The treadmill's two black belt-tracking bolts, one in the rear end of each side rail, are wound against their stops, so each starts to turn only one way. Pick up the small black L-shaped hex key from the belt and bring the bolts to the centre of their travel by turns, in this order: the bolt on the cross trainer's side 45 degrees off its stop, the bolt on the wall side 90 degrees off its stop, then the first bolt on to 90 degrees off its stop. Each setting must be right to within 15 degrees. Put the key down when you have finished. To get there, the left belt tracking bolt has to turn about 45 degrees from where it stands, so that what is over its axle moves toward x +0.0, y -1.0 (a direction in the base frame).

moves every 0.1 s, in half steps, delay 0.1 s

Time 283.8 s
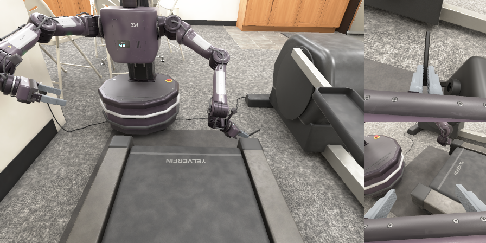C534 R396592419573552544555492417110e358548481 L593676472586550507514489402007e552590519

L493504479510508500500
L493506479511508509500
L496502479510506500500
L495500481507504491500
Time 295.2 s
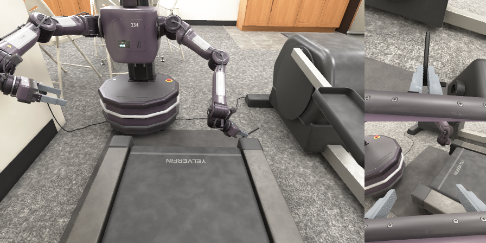C534 R396592419573552544555492417110e357548481 L592675474586550511519489402007e551591519

hold
hold
L497484500499502507500
L492462501502506514500
L486444499504510521500
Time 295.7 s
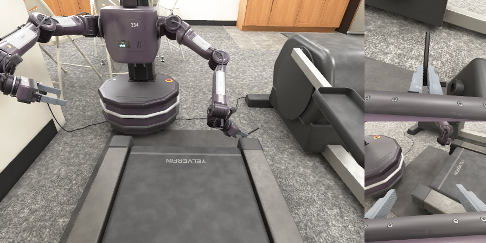C534 R396592419573552544555492417110e357548481 L591674474585552510518489402007e553589520

L477440494504512527500e543426532
L469442491505512529500e537420527
L463450489506512531500e530430529
L460456483506512531500e523440526
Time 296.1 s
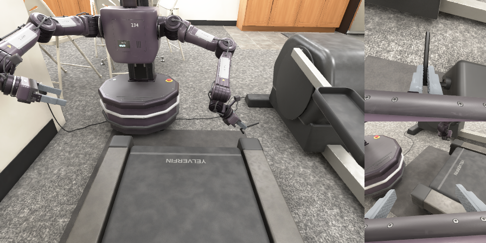C534 R396592419573552544555492417110e357548481 L586661473574567504511494401007e561576525

L458462479505512529500e513444516
L455474469504508521500e507454495
L455488464503506512500e496462473
L451496459502504507500e488468460
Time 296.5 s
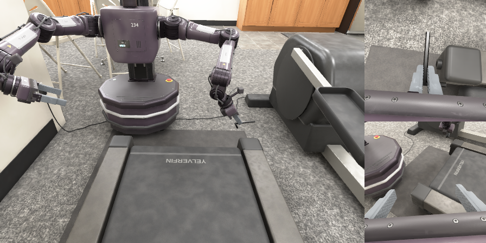C534 R396592419573552544555492417110e357548481 L577652468559581500503498400007e563565526

L440500447501502506500e475476444
L427506434e465482429
L422508428500500503500e453482421
L422508428500502503500e446482426
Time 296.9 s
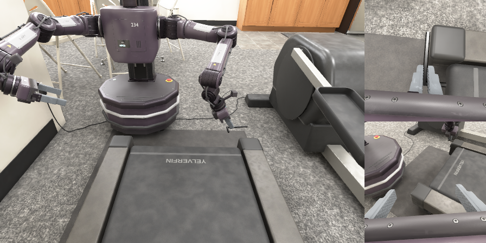C534 R396592419573552544555492417110e357548481 L564652457555583500501499400007e556561511

L422508428500502503500e438476427
L424510429e433484434
L431516435500502503500e440498450
L444528445e446510462
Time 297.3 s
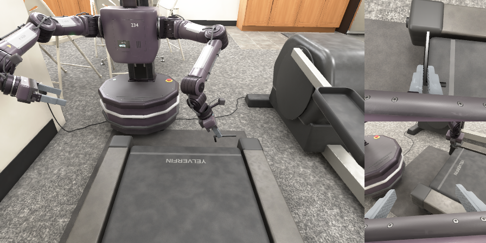C534 R396592419573552544555492417110e357548481 L546653441553585500500500400007e540558492

L466538463
L483542479
L494534488
L498524493
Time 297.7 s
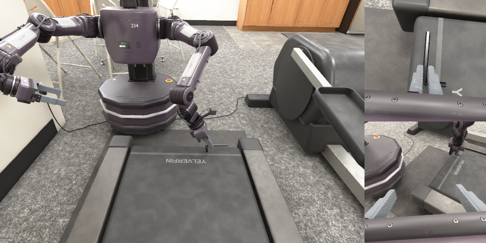C534 R396592419573552544555492417110e357548481 L538660432553585500499500400007e529563485

L500520497
L500518497
L501512498
L500506500
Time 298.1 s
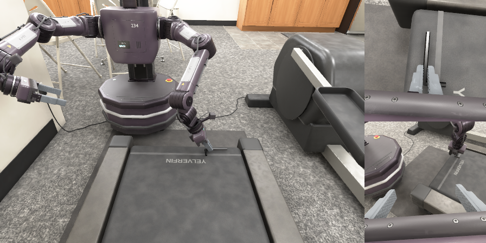C534 R396592419573552544555492417110e357548481 L538664432552585499499500400007e527566484

hold
hold
L501504498500500500521
hold
hold
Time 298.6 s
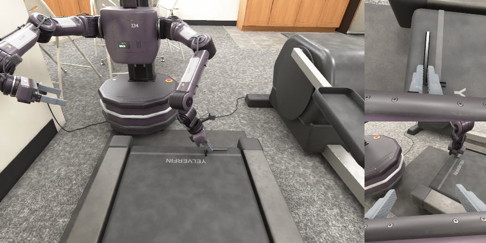C534 R396592419573552544555492417110e357548481 L538664432552585499499500400007e527566484

L500502497
hold
hold
L500504497502500501500
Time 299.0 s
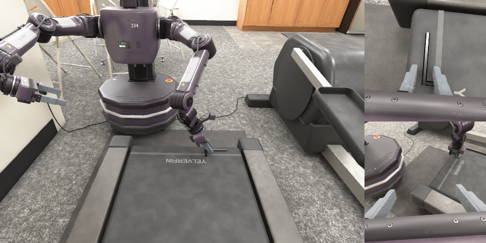C534 R396592419573552544555492417110e357548481 L538664432552585499499500400028e527566484

L501502498501500508500
L500500500500500516500
L501496498501500524500
L500496497501500531500
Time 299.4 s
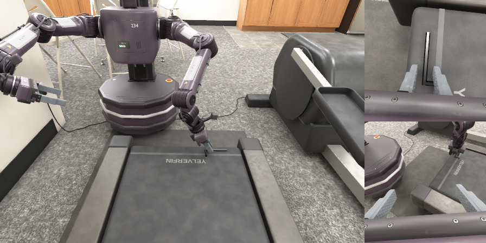C534 R396592419573552544555492417110e357548481 L538664432547588499499500400028e530565486

L500498497501500534500
L498502499501500534500
L501502498500500536500
L501504498501500537500
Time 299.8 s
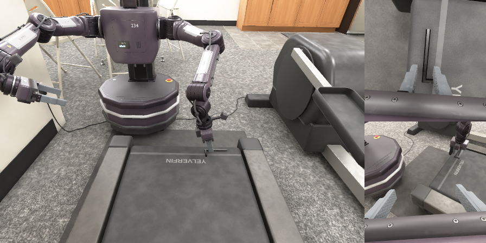C534 R396592419573552544555492417110e357548481 L538663432524597500499500400028e539563492

L501504498503500535500
L501506498501500534500
L501506498500500536500
L501510498501500534500
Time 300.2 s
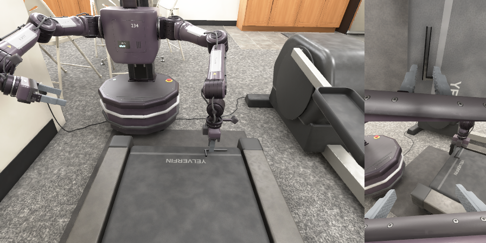C534 R396592419573552544555492417110e357548481 L538663432496600500499500400028e544564497

L500512497501500531500
L500512497500500528500
L501510496501500521500
L501510496500500513500
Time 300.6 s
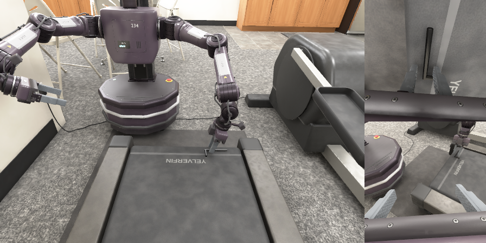C534 R396592419573552544555492417110e357548481 L538664432472596500499500400028e544568497

L501506498501500506500
L501504498
hold
hold
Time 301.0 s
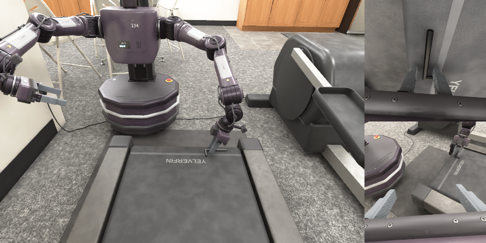C534 R396592419573552544555492417110e357548481 L538665432466594500499500400028e543569496

hold
L501504496500500500471
hold
hold
L501504498
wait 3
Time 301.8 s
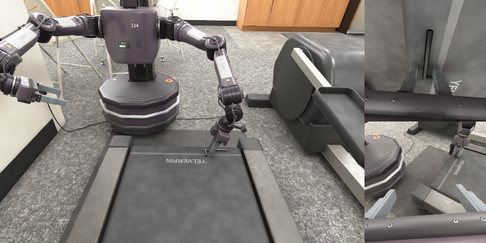C534 R396592419573552544555492417110e357548481 L538665432466594500499500400028e543569496

hold
hold
hold
hold
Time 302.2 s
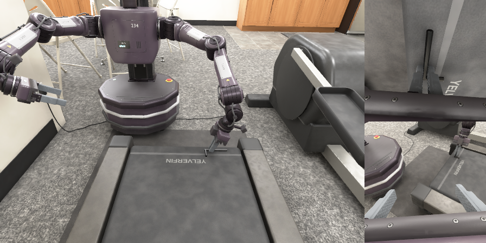C534 R396592419573552544555492417110e357548481 L538665432466594500499500400007e543569496

hold
L504482498
L508456499e529458521
L518440504500500497500
L529440515501498493500
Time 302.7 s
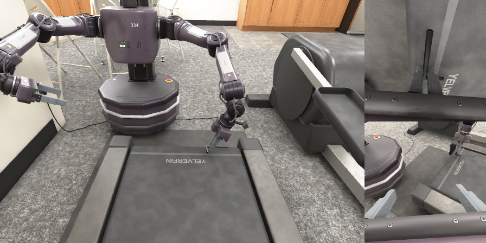C534 R396592419573552544555492417110e357548481 L539658432466594500499499400007e545566497

L551462535500494487500
L572486554499492482500
L581500565497490478500
L583504566496490476500
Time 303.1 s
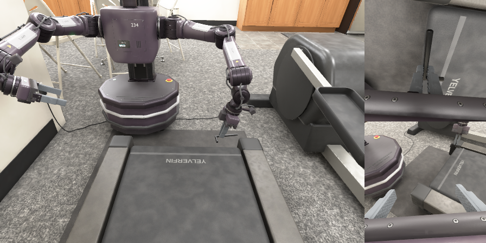C534 R396592419573552544555492417110e357548481 L552651442478597498504499400007e554559508

L584504567496490476500
L585504570499488476500
L583502569499488476500
L583504569497490475500
